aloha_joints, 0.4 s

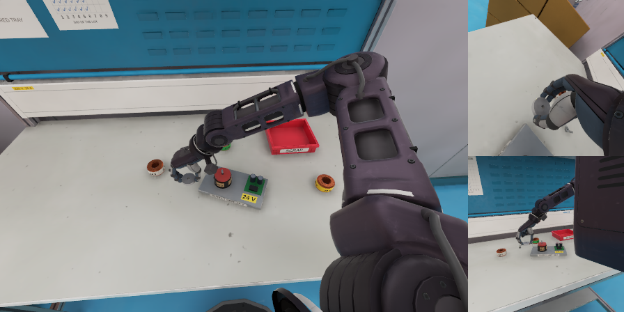R joints 102 45 -123 110 82 -28 13, 479 -82 96, 0 0 -100, 55 83 -1, 33, tips 13 16 104, 21 61 105, 5 62 105, -8 35 48, -18 34 43. Torso joints 643. Base. Head -28 48. Camera 121 -39 562, 59 -31 -74, -47 -88 0
[1.788, 0.785, -2.154, 1.926, 1.425, -0.485, 0.220, 0.41, 0.013, 0.016, 0.104, 0.021, 0.061, 0.105, 0.005, 0.062, 0.105, -0.008, 0.035, 0.048, -0.018, 0.034, 0.043, 0.643, 0.000, 0.000, 0.000, -0.489, 0.837]

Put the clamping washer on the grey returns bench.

[1.630, 0.565, -2.102, 1.827, 1.113, -0.479, 0.569, 0.22, 0.014, 0.027, 0.102, 0.020, 0.055, 0.104, 0.005, 0.057, 0.104, -0.009, 0.036, 0.047, -0.018, 0.035, 0.043, 0.638, 0.000, 0.000, 0.000, -0.488, 0.837]
